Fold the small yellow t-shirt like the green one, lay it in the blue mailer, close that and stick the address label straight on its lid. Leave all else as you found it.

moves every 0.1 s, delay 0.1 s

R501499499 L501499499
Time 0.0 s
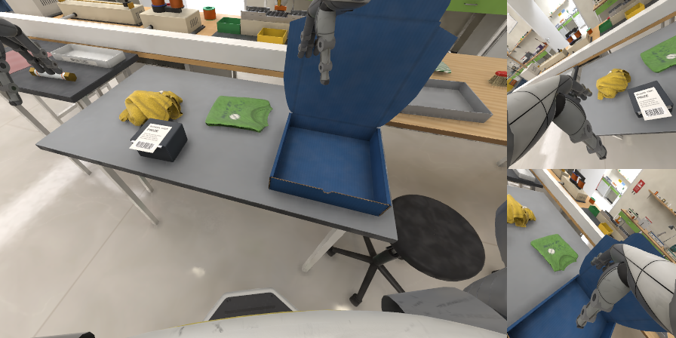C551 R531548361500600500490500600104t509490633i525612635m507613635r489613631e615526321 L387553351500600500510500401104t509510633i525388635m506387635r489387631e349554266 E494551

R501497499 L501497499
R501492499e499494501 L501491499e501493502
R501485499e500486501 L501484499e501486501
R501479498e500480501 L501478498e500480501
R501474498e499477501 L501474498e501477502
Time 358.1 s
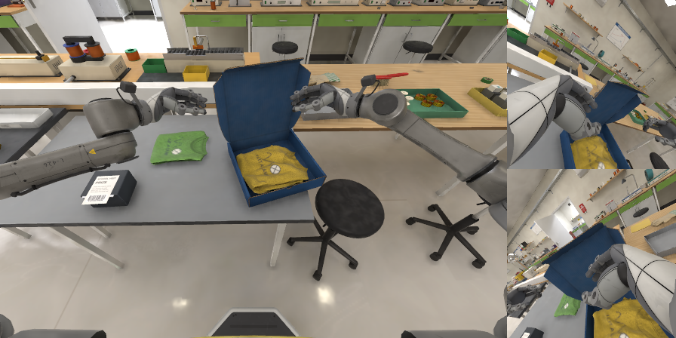C549 R532581387406534502502500600030t515528634i525574635m506574635r488574631e631582295 L461581384593534515516500401030t515472634i525427636m507426635r489426631e358570287 E500549

hold
R502498498499501499500t500501500i500499500r500499500 L500498497499498501500i500501500r500501500
R505498500498503497500t500503500 L500498497498497502500t500499500m500501500
R508498502498504495500t501509498i500495499m500498500 L500498498497495504500
R510498504497505494500t499500500i500499500m500501500 L500499499495493505500
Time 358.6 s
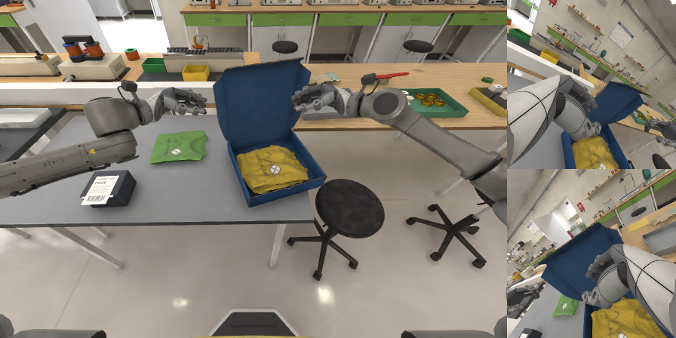C549 R533581388407536503504501600029t515529634i525573635m506574635r489573631e632579294 L461581383592536517518499402029t515472634i525427636m507426635r489427631e358569286 E500549

R512497505496506494500i500501500m500499500 L500498499494492506500
R513497506496506493500 L500497499494492506500
R513498507495507492500 L501497500494492507500
R512498508495507491500 L501498500494491507500
R511497509496507491500 L501498500494491507500
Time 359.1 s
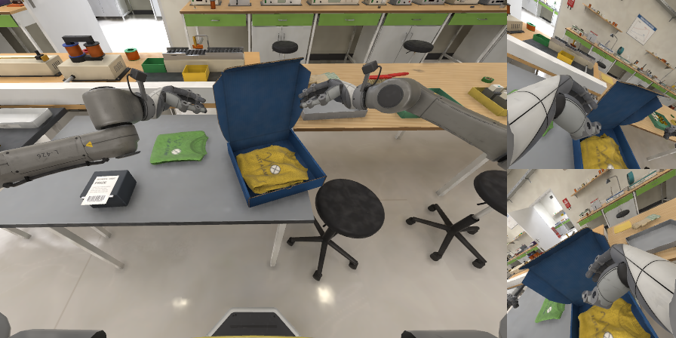C549 R539581392413547510516508598028t515529634i525573635m506573635r489573631e635565295 L461581384584547525533491406028t515471634i525428636m507427635r489427631e359563290 E500549

R511497509496507492500 L501498501494491507500
R511497509495507492500 L501498501494491507500
R510497510495507492500 L501498501494491507500
R510497511496507492500 L502497501494491507500
R509497512496507492500 L502497501493491507500e514485520
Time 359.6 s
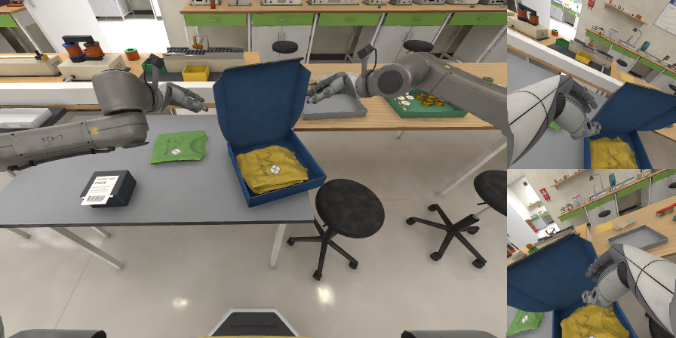C549 R546581398422561516530513594028t515529634i525573635m506573635r489573631e634554299 L460581385572561533550486415028t515471634i525428636m507427635r489427631e363558297 E500549

R509497512495507491500e488487515 L503497502493492507500
R510497514495507491500e488486516 L503497503494492507500
R509497516496507492500 L503497503494491507500
R508498517496507492500 L504499504494491506500
R508497518496507492500 L505498506494491506500
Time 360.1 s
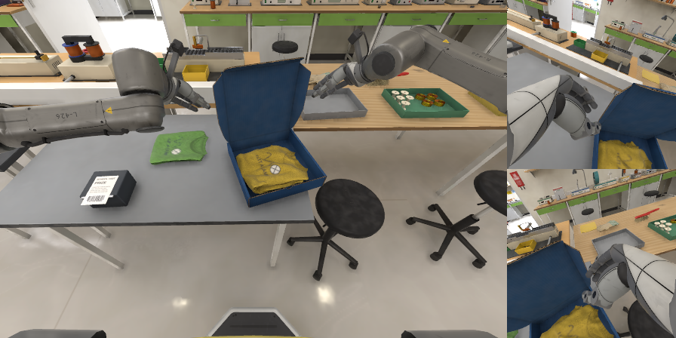C549 R552580406435573520544516588028t515529634i525573635m506573635r489573631e629547305 L461580387558573536566483426028t515471634i525428636m507427635r489427631e371551307 E500549

R507497517496507492500 L505498506493491507500
R505498517495507492500 L506498507493491507500
R503498517496506492500t500501500i500499500r500499500 L507498507494491507500t500499500i500501500m500501500r500501500
R498499516497505494500t500503500 L507500509496493505500
R493501514498503496500t501510498i499496499m500498500r500496500 L508501512498496503500t500499500i500502500m500502500r500502500
